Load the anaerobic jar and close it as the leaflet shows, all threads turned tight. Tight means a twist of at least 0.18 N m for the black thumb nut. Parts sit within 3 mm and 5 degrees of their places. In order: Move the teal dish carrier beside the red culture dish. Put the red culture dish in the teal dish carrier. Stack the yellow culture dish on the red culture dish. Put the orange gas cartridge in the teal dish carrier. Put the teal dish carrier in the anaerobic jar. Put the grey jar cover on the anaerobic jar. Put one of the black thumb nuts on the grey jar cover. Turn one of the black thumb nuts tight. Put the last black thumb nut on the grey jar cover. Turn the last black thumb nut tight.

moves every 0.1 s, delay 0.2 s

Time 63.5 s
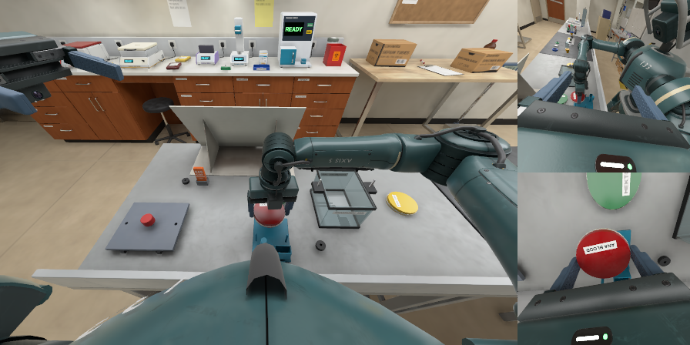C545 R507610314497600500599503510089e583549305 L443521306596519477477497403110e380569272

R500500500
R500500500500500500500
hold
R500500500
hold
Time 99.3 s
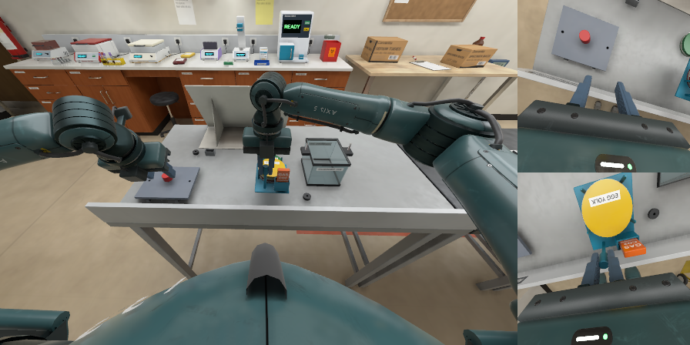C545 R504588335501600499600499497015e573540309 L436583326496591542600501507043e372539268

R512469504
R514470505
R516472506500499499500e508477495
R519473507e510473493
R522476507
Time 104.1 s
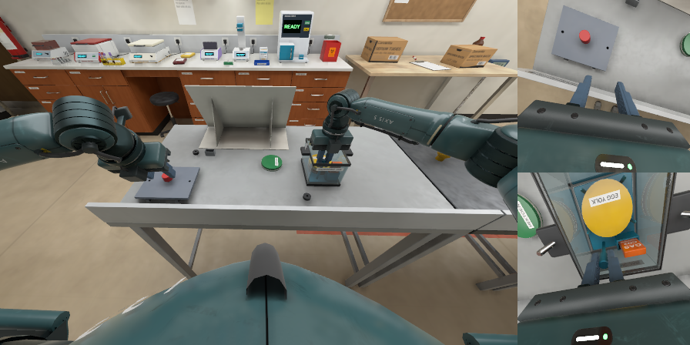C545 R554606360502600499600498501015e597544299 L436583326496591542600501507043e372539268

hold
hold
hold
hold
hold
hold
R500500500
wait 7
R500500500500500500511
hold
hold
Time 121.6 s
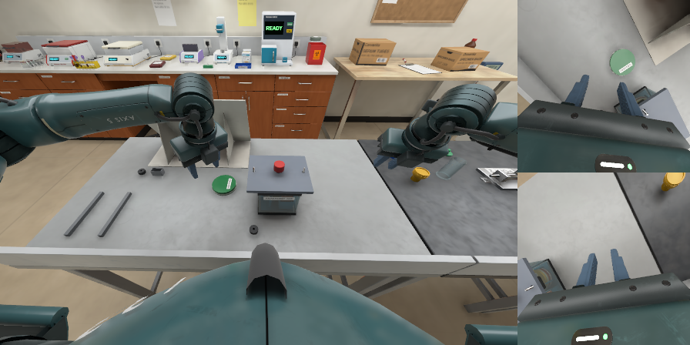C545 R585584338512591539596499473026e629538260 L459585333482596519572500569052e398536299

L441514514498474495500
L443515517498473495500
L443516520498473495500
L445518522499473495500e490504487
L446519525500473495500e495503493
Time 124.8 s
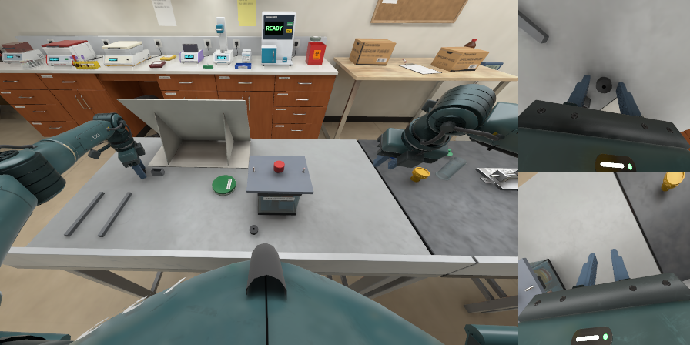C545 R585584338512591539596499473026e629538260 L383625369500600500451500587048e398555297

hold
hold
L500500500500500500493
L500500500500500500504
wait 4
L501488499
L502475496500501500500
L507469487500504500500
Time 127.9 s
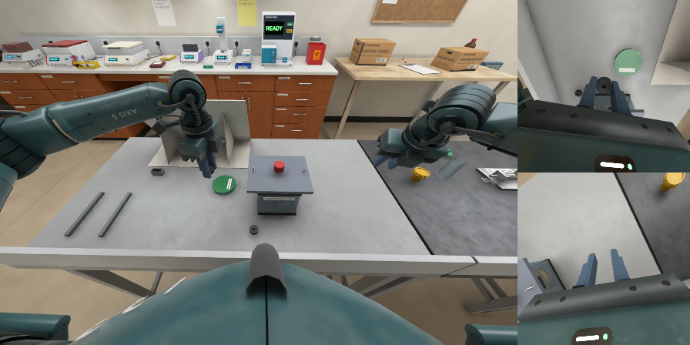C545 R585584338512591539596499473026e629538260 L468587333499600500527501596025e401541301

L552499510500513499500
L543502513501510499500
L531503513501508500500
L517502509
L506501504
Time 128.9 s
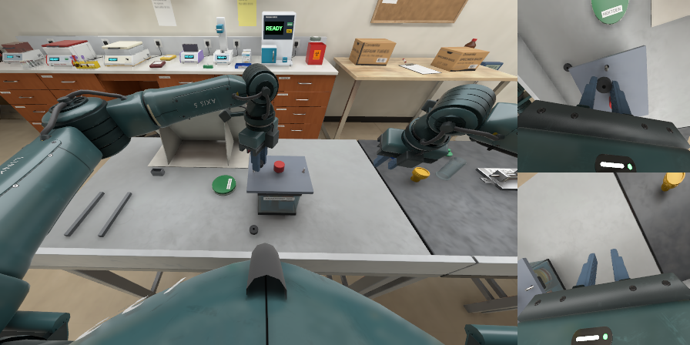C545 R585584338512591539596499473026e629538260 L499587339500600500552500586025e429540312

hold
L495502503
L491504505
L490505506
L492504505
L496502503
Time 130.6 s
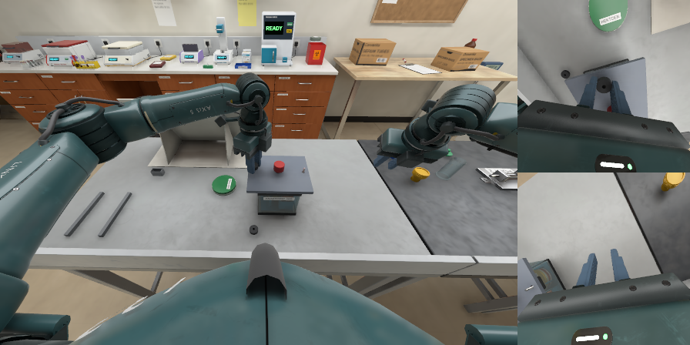C545 R585584338512591539596499473026e629538260 L495592341500600500552500586025e427542311

L500503500
L500502500
L500503500
L500503500
L500504500
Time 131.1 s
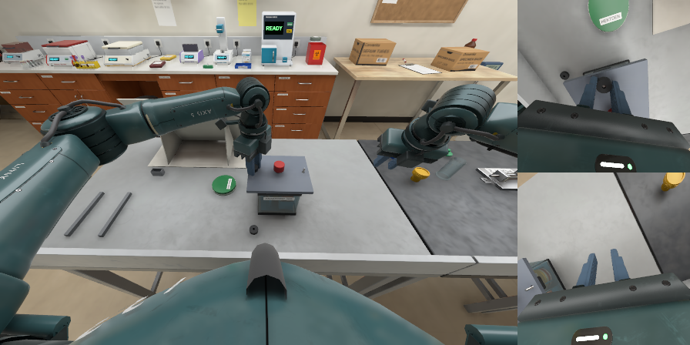C545 R585584338512591539596499473026e629538260 L495593341500600500552500586025e427543312

L500505500
L500500500
hold
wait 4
L500500500500522500490
L500500500500544500500
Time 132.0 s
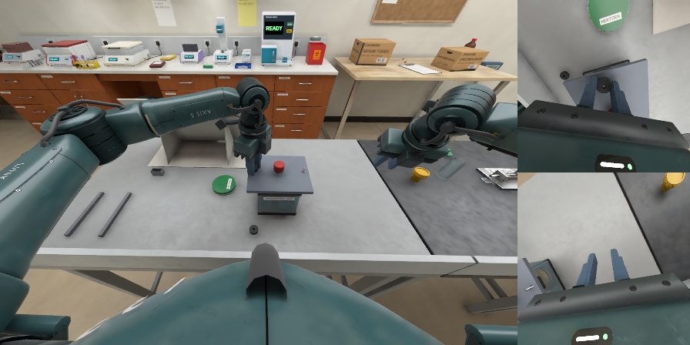C545 R585584338512591539596499473026e629538260 L495593341500600500552500586025e426543311

L500500501500552500500
L501500501500553500500
L501500501500553500500
L501500501500554500500
L501500501501554500500
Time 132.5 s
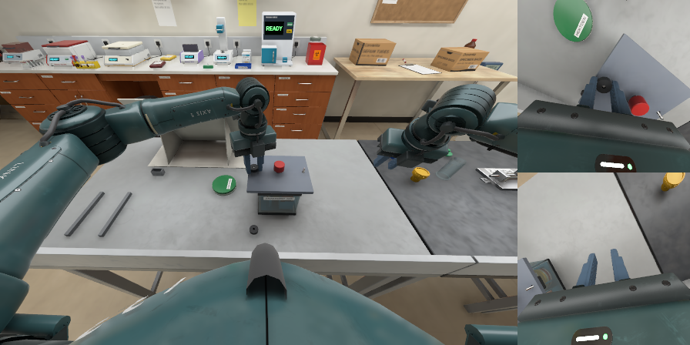C545 R585584338512591539596499473026e629538261 L495593341500600499595500532025e426543312

L502500501501554500500
L502500501501554500500
L502500501501554500500
L503501501500554500500
L503501501500554500500
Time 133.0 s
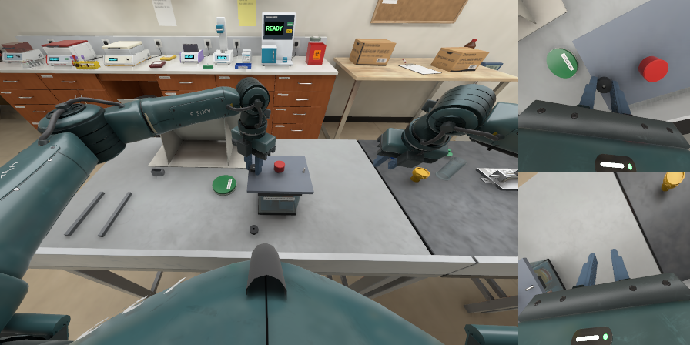C545 R585584338512591539596499473026e630538260 L495593341499600500573500431025e426542311

L503501501501554499500
L503501500500554499500
L504500500500554499500
L504500499500553499500
L503501499500553499500
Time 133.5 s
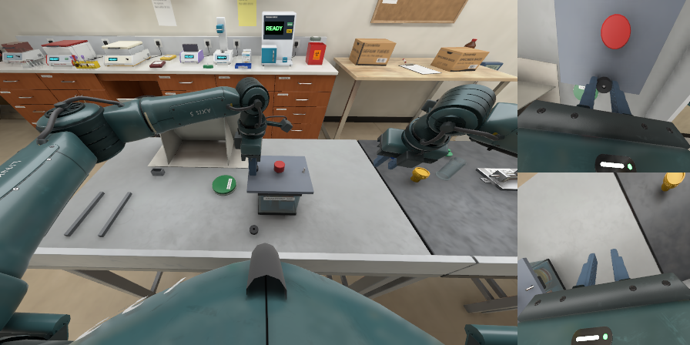C545 R585584338512591539596499473026e630538260 L495593341499600500493500400025e426542311

L503501499500554499500
L503501499500554499500
L503501498500554499500
L503501498500554500500
L503501498500555500500
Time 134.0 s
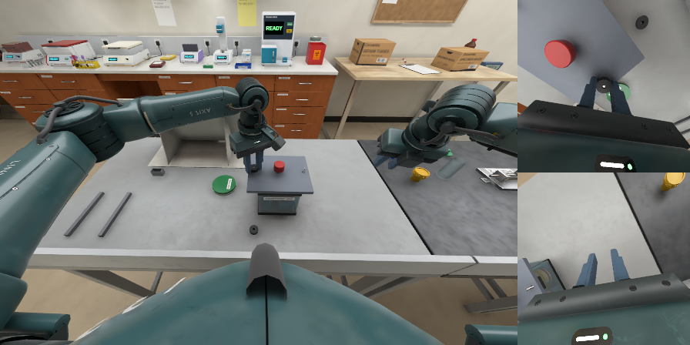C545 R585584338512591539596499473026e630538260 L495593342500600500413500451025e426541311

L502501498500554499500
L502501498500554500500
L502501498500554500500
L501501498499550500500
L501501498499532500500
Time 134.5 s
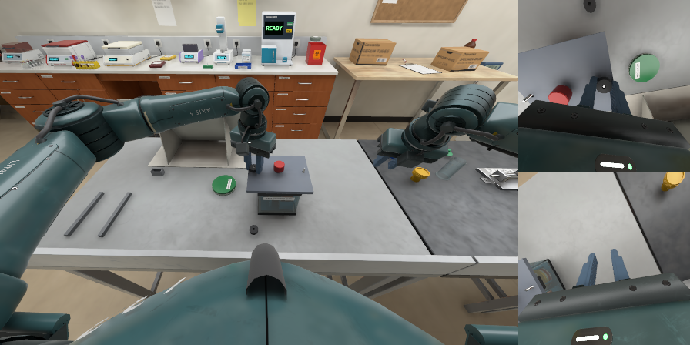C545 R585584338512591539596499473026e629538260 L495593342500600500416500554025e426541311

hold
L501501498500502500500
hold
hold
L500500500500500500500
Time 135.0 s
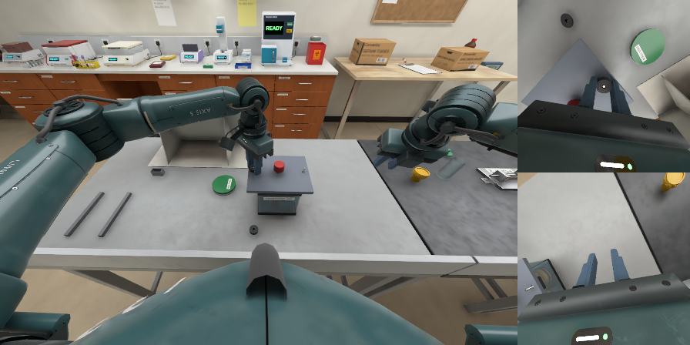C545 R585584338512591539596499473026e629538260 L495593341500600500442500582025e426541311

hold
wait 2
L500500499500500500510
L501501498500497500509
L500501499499478500500
L500500500499459500500
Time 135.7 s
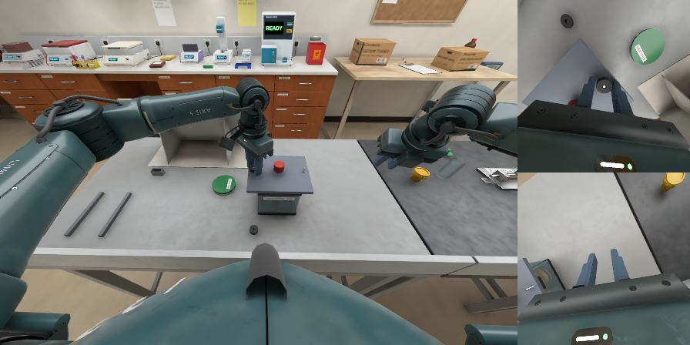C545 R585584338512591539596499473026e629538260 L495593341500600500442500582034e426541311

L500500500500449500500
L500500500500447500500
L500500500500447500500
L500500500500446500500
L500500500500447500500
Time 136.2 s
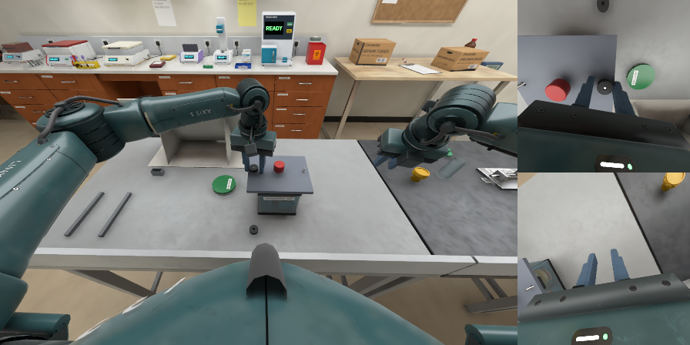C545 R585584338512591539596499473026e629538260 L495594341500600500403500526034e426541311

L500500500500447499500
L500500500500446499500
L500500500500446500500
L500500501500447500500
L500500501500447500500
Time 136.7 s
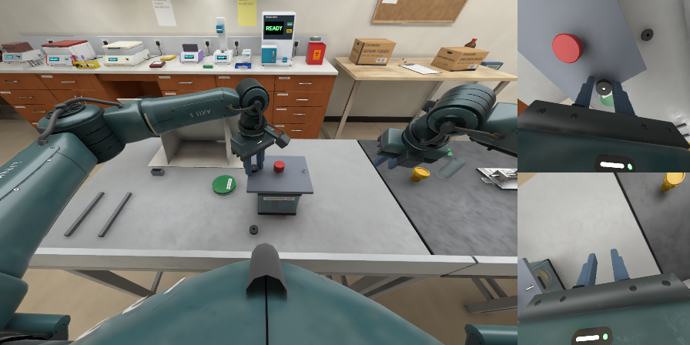C545 R585584338512591539596499473026e629538260 L495594341500600500432500427034e426542311

L500500500500447500500
L500500500500447500500
L500500500500446500500
L500500500500447500500
L500500499500447500500
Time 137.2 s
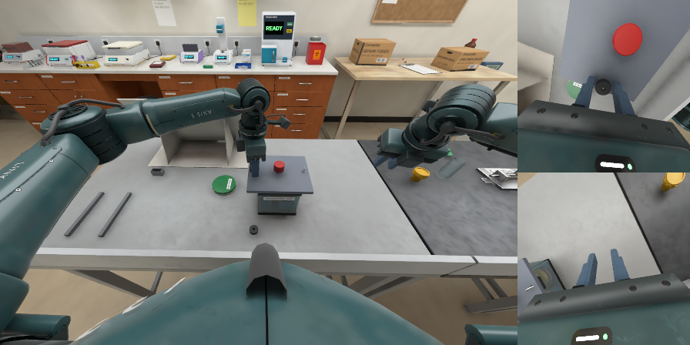C545 R585584338512591539596499473026e629538260 L495594341499600500513501401034e427543311

L500500499500447499500
L500500500500447499500
L500500500499447500500
L500500500499447500500
L500500500500446500500
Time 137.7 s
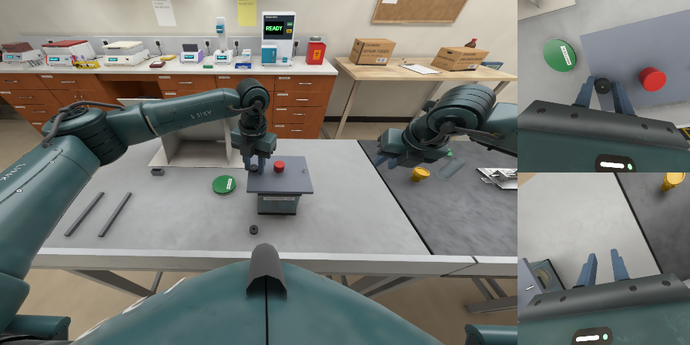C545 R585584338512591539596499473026e629538260 L495594341500600500593500464034e426544311

L500500500500447500500
L500500500500447500500
L500500500500447500500
L500500500500446500500
L500500500500447500500e500499500
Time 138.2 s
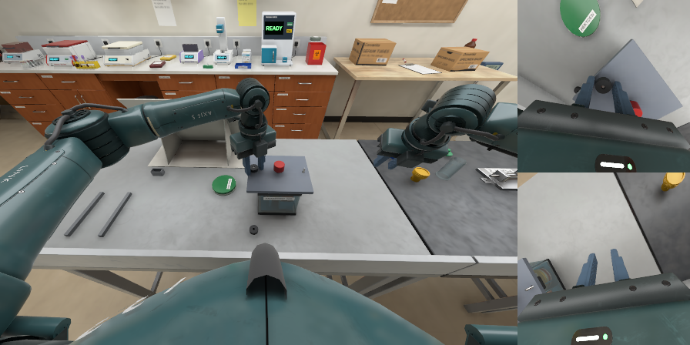C545 R585584338512591539596499473026e629538260 L495594341500600500582500558034e427545311

L500500500499450500466
L500500500499468500500
L500501500500491500500
L500500500500519500500
L500500500500541500500
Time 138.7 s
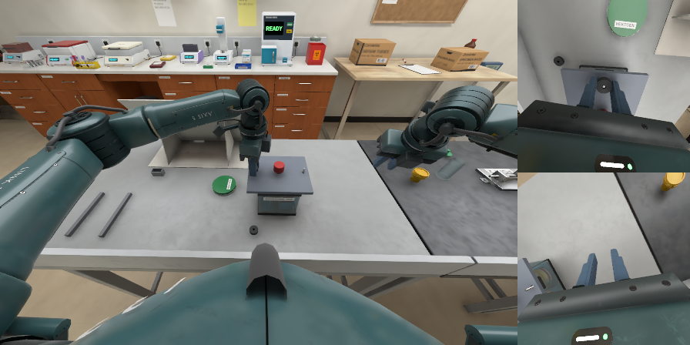C545 R585585338512591539596499473026e629538260 L495594341500600499519501598025e427545311

L500500500500551500500
L500500500500553500500
L500500500501554500500
L500500501501553500500
L501500501500553500500
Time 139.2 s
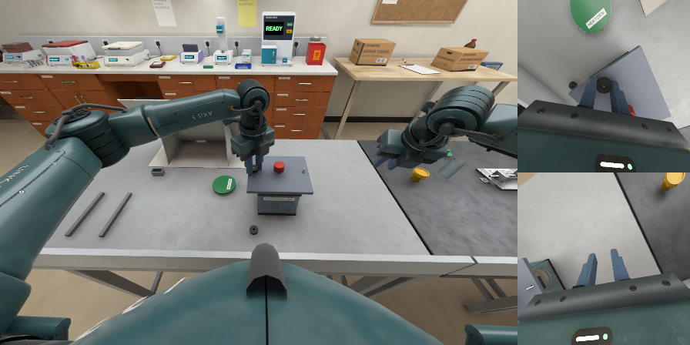C545 R585585338512591539596499473026e629538260 L495594341500600499576501565025e427545311

L501500501500553500500
L501500501501554500500
L502500501501554500500
L502500501500554500500
L502501501500553500500
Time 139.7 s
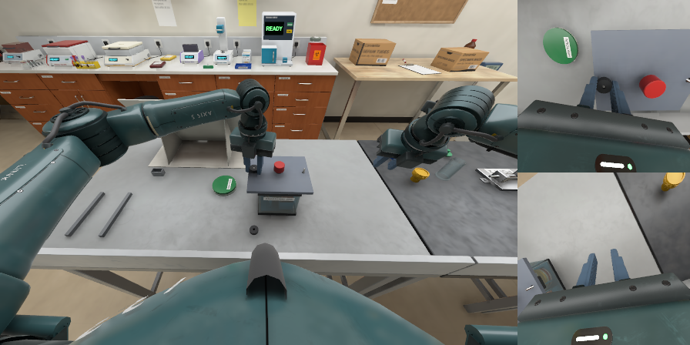C545 R585585338512591539596499473026e630538260 L495594341499600500593501463025e427544311

L502501501500553499500
L503501500500553499500
L503501500501554499500
L503501500500553499500
L503501500500554500500
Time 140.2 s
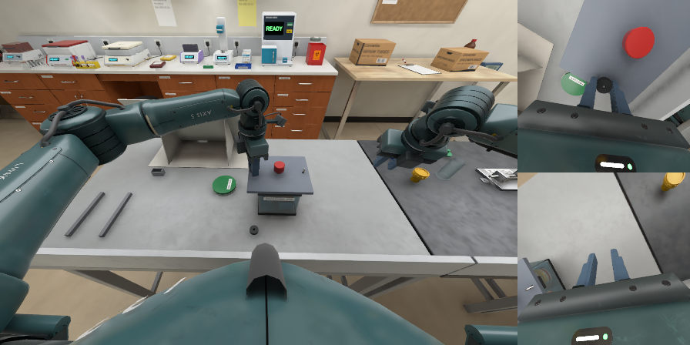C545 R585584338512591539596499473026e630538260 L495594341499600500531500405025e426543311

L504501499500554500500
L504501499500554499500
L503501499500554499500
L503501498500554499500
L503501498500553500500
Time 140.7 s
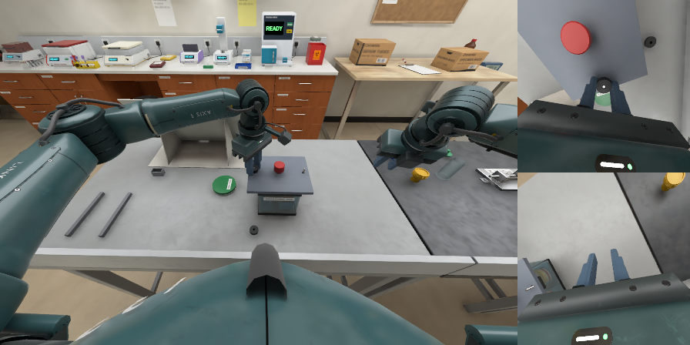C545 R585585338512591539596499473026e630538260 L495594342499600500431500428025e426542311

L503501498500553500500
L503501498500554499500
L502501498500554500500
L502501498500554500500
L502501498499554500500
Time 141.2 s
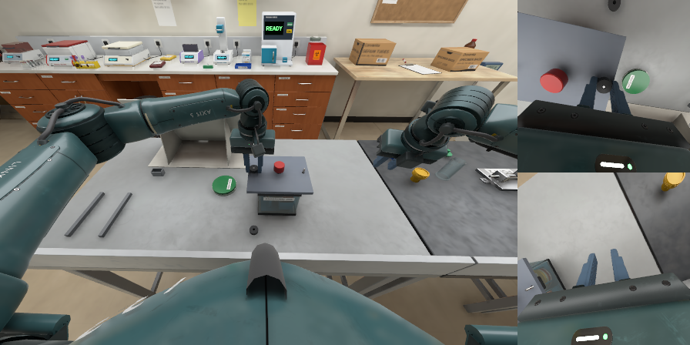C545 R585585338512591539596499473026e630538260 L495594342500600500400500507025e426542311

L501501498499550500500
L501501498500532500500
L501501498500512500500
hold
hold
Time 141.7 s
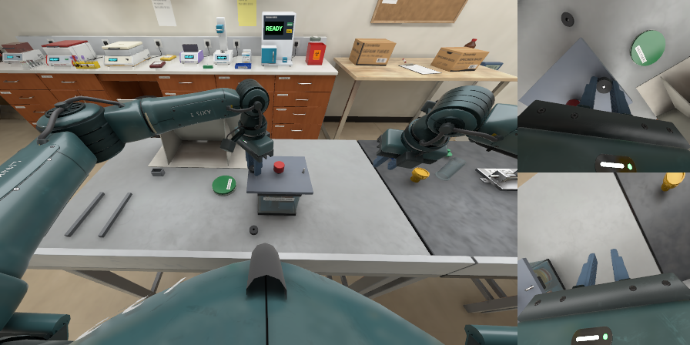C545 R585585338512591539596499473026e629538260 L495594341500600500440500580025e426542311

L500500500500500500500
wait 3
L500500499500500500510
L501501498500497500500
L501501498499479500500
L500500500499459500500
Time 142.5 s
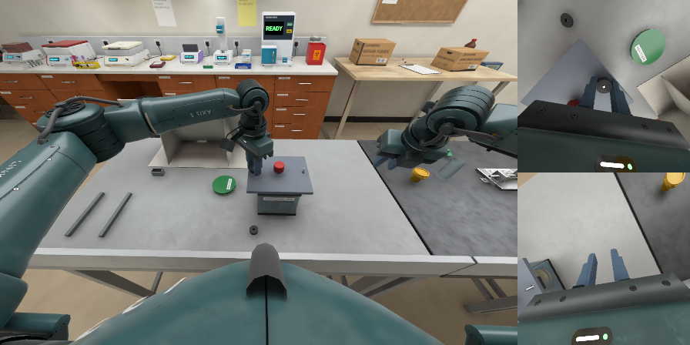C545 R585585338512591539596499473026e629538260 L495594341500600500442500581026e426542311

L500500501500449500500
L500500500500447500500
L500500499500447500500
L500500500500447500500
L500500501500447500500
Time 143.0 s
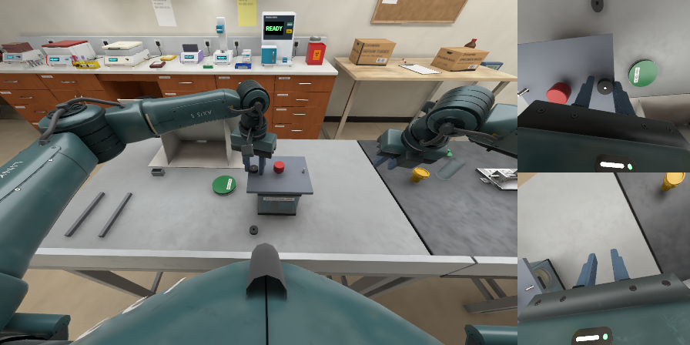C545 R585585338512591539596499473026e629538260 L495594341500600500403500526035e426542311

L500500501500447500500
L500500500500447500500
L500500500500447499500
L500500500500447499500
L499500500500447500500
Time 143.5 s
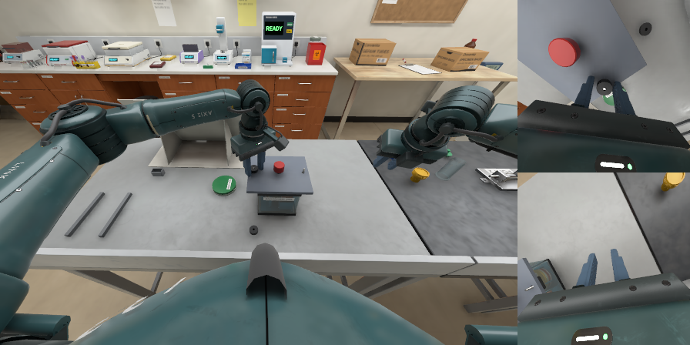C545 R585585338512591539596499473026e629538260 L495594341499600500425500434035e427543311

L500500500500447500500
L500500499500447500500
L500500499500448500500
L500500500500447500500
L500500500500446500500
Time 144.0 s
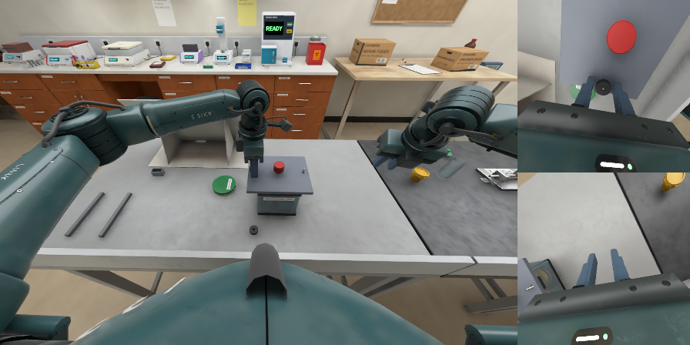C545 R585585338512591539596499473026e629538260 L495594341500600500512501401035e426543311

L500500500499446500500
L500500500500447500500
L500500500500447500500
L500500500500447500500
L500500500500447500500
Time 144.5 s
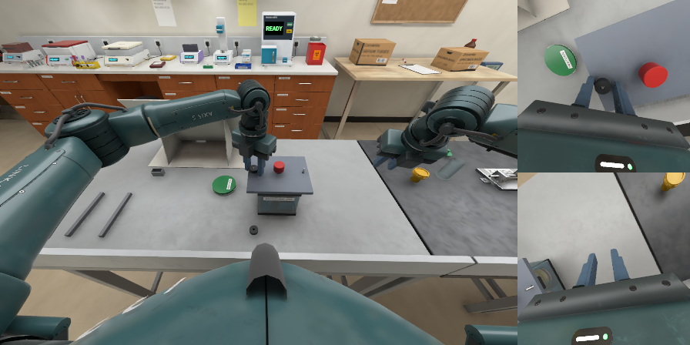C545 R585585338512591539596499473026e629538260 L495594341499600500589501455035e427544311

L500500500500447500500
L500500500500447500500
L500500500500447500500
L500500500500447500500
L500500500500447500500
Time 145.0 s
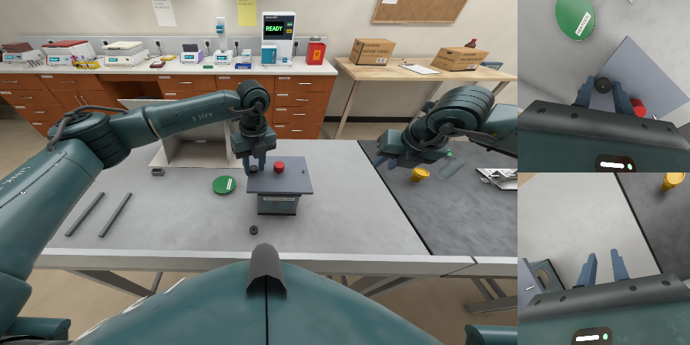C545 R585585338512591539596499473026e629538260 L495594341499600500587501548035e427546311

L500500500500450500465
L500500500500468500500
L500500500500491500500
L500500500500519500500
L500500500500541500500
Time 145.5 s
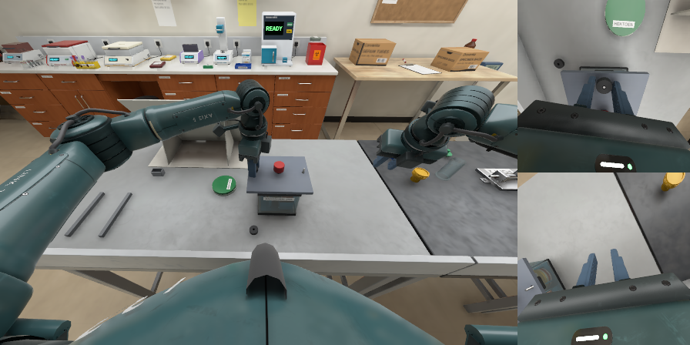C545 R585585338512591539596499473026e629538260 L495594341500600500521500598026e427547311

L500500500500551500500
L500500500500554500500
L500500500500554500500
L501500500500553500500
L501500501500553500500
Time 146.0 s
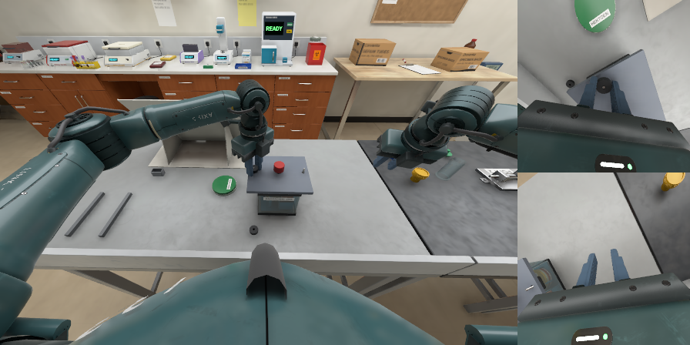C545 R585585338512591539596499473026e629538260 L495594341499600500577501563025e427546311

L501501501500554500500
L501501501500554500500
L502501501500553500500
L502501501500553500500
L502501501501553500500
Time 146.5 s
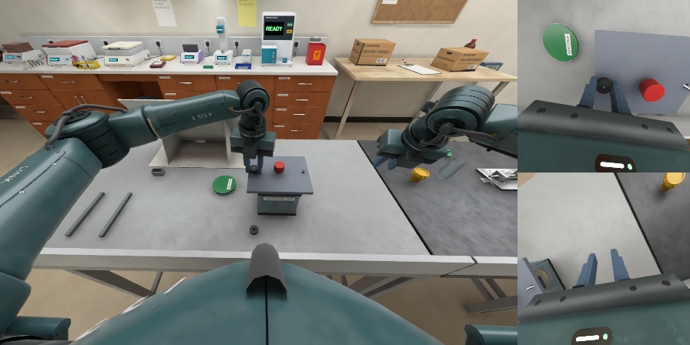C545 R585584338512591539596499473026e630538261 L495594341499600500596501471025e427545311

L503501501501553500500
L503501500500554500500
L503501500500553499500
L503501500500553499500
L503501500500554499500
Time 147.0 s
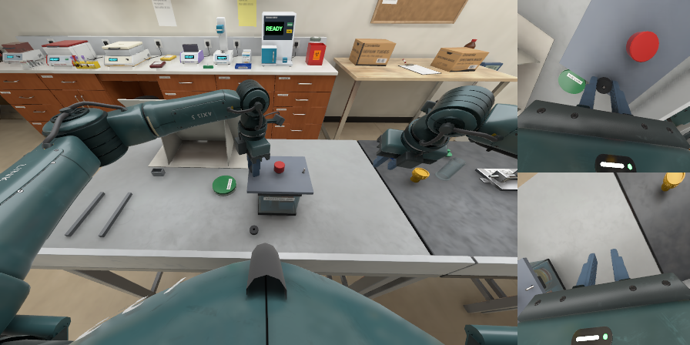C545 R585585338512591539596499473026e630538260 L495594341499600500530500405025e427544311

L503501499500554500500
L503501499500554500500
L503501499500554499500
L503501498500554499500
L503501498500553500500
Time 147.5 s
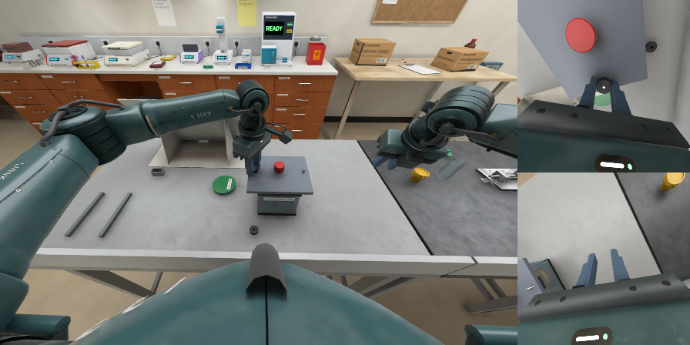C545 R585585338512591539596499473026e630538260 L495594341499600501438500422025e426543311

L503501498500553500500
L503501498499554500500
L502501498499554500500
L502501498500553500500
L502501498500553500500
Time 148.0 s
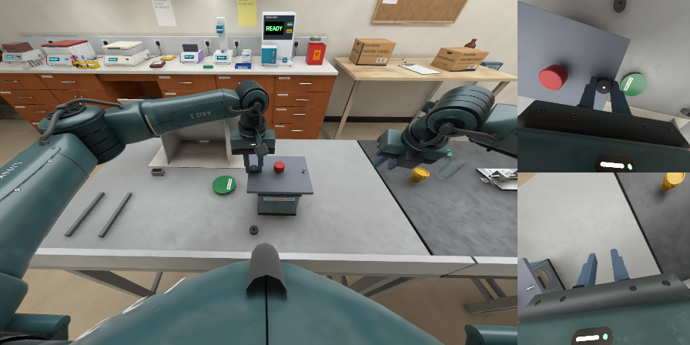C545 R585585338512591539596499473026e630538260 L495595342500600501400500508025e426542311

L501501498500550500500
L501501498500532500500
L501501498500512500500
hold
hold
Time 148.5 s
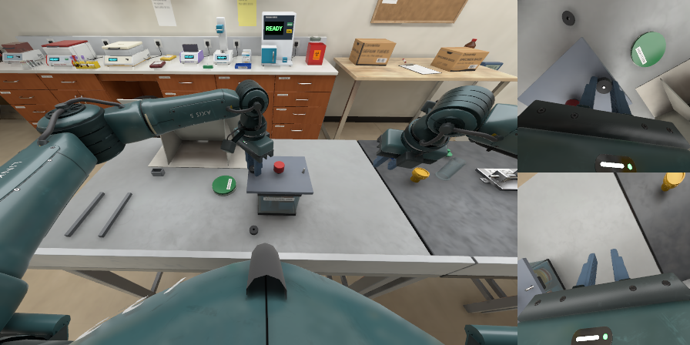C545 R585585338512591539596499473026e629538260 L495595341500600500440500580025e426542311

L500500500
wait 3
L500500499500500500510
L501501498500498500509
L501501499499479500500
L500500500499459500500
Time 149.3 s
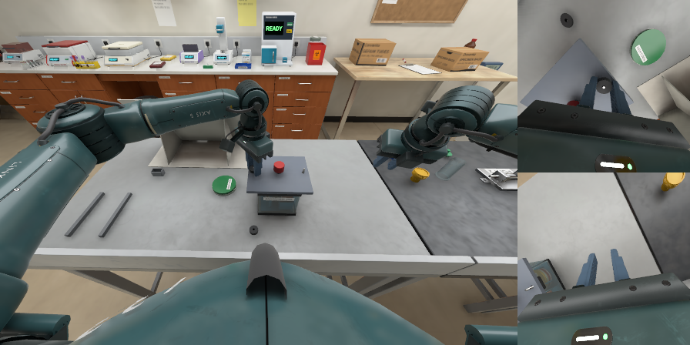C545 R585585338512591539596499473026e629538260 L495595341500600500442500581028e426542311

L500500500500449500500
L500500500500447500500
L500500500500447500500
L500500500500447500500
L500500500500447500500
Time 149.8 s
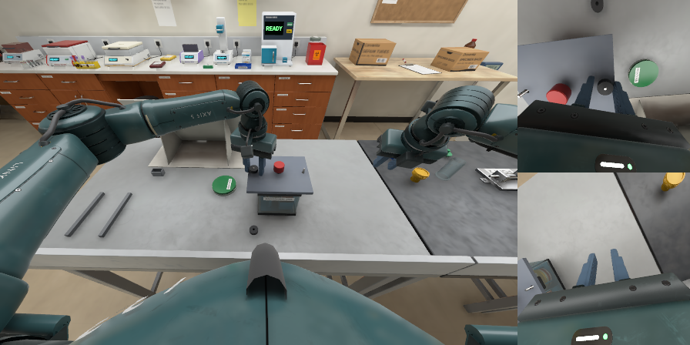C545 R585585338512591539596499473026e629538260 L495595341500600500404500526034e426543311

L500500500500447500500
L500500500500447500500
L500500500500448499500
L500500500500447499500
L500500500499447500500
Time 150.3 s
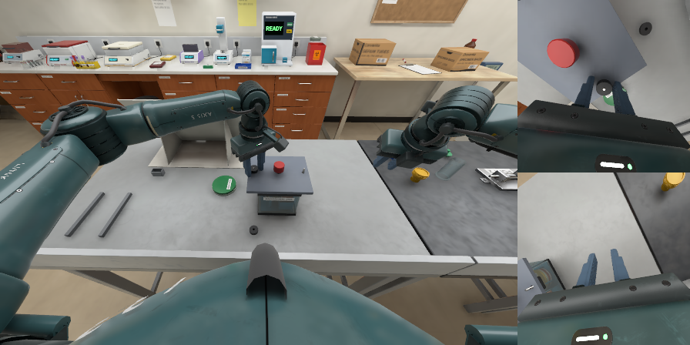C545 R585585338512591539596499473026e629538260 L495595341500600501418500442034e426543311

L500500500499447500500
L500500500500447500500
L499500500500447500500
L500500500500447500500
L500500500500447500500
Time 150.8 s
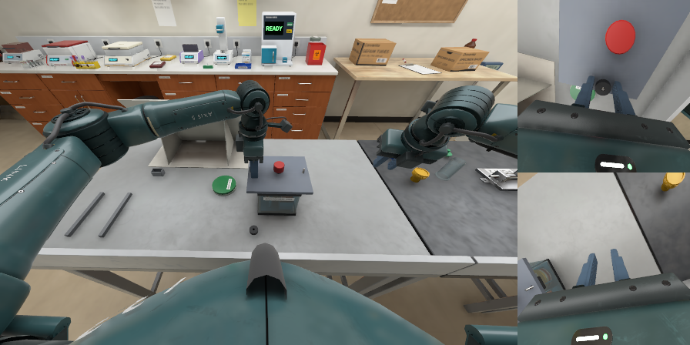C545 R585585338512591539596499473026e629538260 L495595341500600500511500401034e426544311

L500500500500448500500
L500500500500447500500
L500500500500447500500
L500500500500447500500
L500500500500447500500
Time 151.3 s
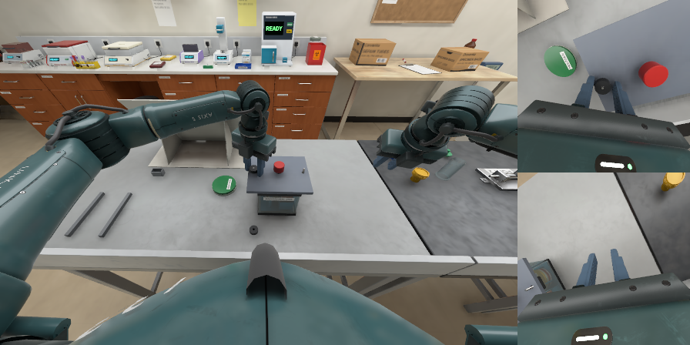C545 R585585338512591539596499473026e629538260 L495595341499600500588500453034e427545311

L500500500500448500500
L500501500500447500500
L500500500500447500500
L500500500500447500500
L500500500500447500500
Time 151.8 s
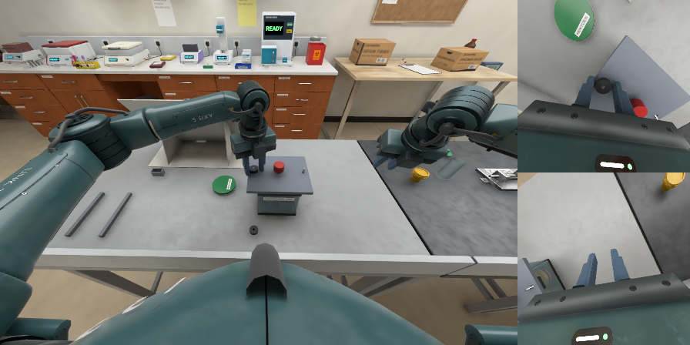C545 R585585338512591539596499473026e629538260 L495595341499600500589501546034e427546311

L500500500500451499466
L500500500500468499500
L500500500499490500500
L500500500499519501500
L500500500500541500500
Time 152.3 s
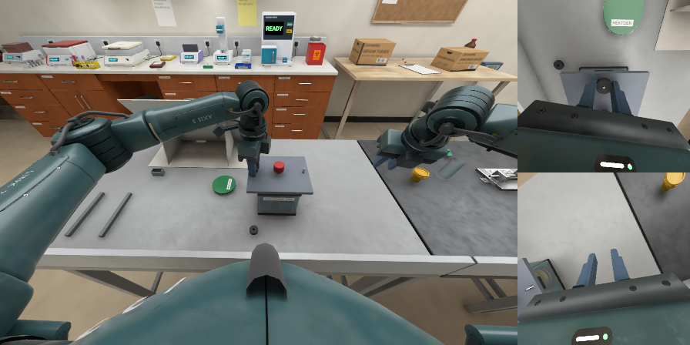C545 R585585338512591539596499473026e629538260 L495595341500600500524500597025e427548311

L500500500500551500500
L500500500500553500500
L500500500500553500500
L501500500501554500500
L501500501501554500500
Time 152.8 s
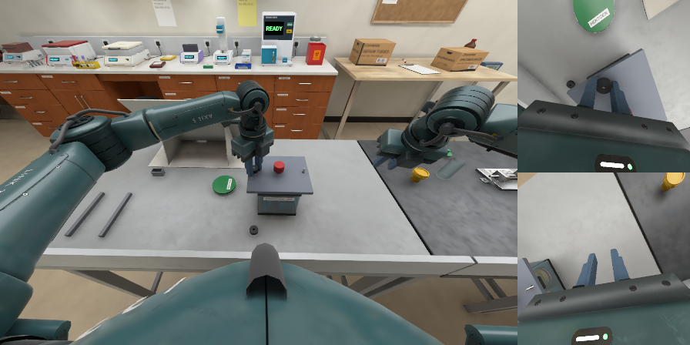C545 R585585338512591539596499473026e629538260 L495595341500600499578501562025e427547311

L501500501500553500500
L501500501500553500500
L502500501500553500500
L502501501501553500500
L502501501501554500500
